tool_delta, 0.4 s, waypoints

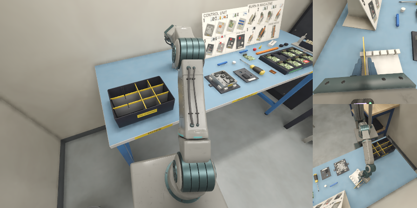R 192 486 828, 48 79 39, 64 0 -77, 16. Camera 562, 0 78 62, 100 0 0

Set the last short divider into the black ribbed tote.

R496500505
